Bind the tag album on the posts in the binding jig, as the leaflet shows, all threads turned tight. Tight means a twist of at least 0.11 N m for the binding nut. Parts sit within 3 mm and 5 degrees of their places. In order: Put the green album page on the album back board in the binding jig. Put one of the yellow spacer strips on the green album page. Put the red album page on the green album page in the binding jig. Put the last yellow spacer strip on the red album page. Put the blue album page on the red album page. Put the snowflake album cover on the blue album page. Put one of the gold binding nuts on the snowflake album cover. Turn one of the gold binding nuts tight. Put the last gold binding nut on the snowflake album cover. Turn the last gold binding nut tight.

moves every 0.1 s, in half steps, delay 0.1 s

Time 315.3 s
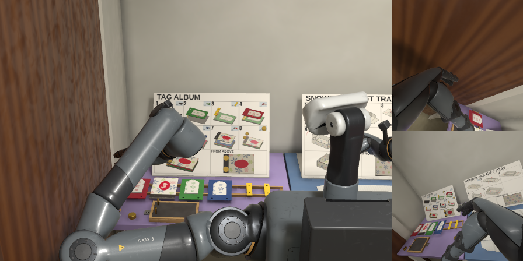C524 R598677595415551516519501598096t517487622i529606624m506607625r482607621e677714514 L463661572487542590589466529096t517513622i529394623m506393625r482393621e444669474

hold
R500496500 L500496500
R500486500e500486500 L500486500e500486500
R500472500e499470497 L500472500e501470498
R500460500e499458497 L500460500e501458498
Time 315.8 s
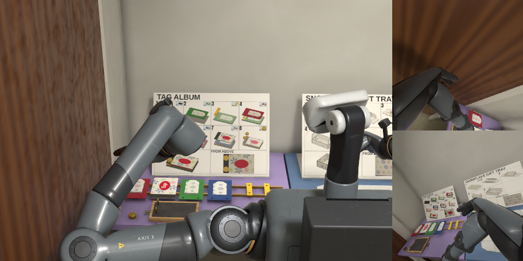C524 R598673595415551516519501598096t517487622i529606624m506607625r482607621e677711515 L463657572487542590589466529096t517513622i529394623m506393625r482393621e444666474

R501450498e501452503 L501450498e499454502
R500444500e502450508 L501444498e498452506
R500448500e502452508 L500448500e499454504
R500458500e502458501 L499458502e500458500
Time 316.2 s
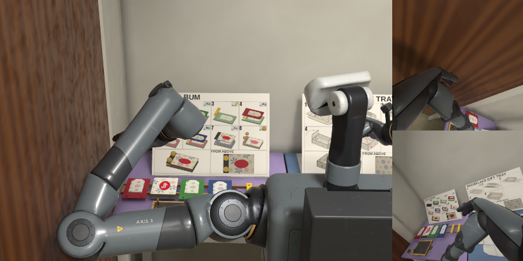C524 R598662595415551516519501598096t517487622i529606624m506607625r482607621e677700516 L463646572487542590589466529096t517513622i529394623m506393625r482393621e444656475

R500462500e498462499 L500462500e500462500
R500460500e498460499 L500460500e500460500
R500458500e500458500 L500458500e500458500
R500458500e500458500 L500458500e500458500
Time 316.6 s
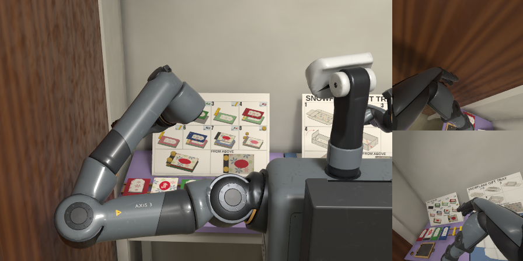C524 R598653595415551516519501598096t517487622i529606624m506607625r482607621e677692516 L462637572487542590589466529096t517513622i529394623m506393625r482393621e444647475

R500460500e501460498 L500460500e501458498
R500460500e500460500 L500460500e501460498
R500462500e499462497 L501462498e500462500
R500468500e498464492 L500468500e501462496
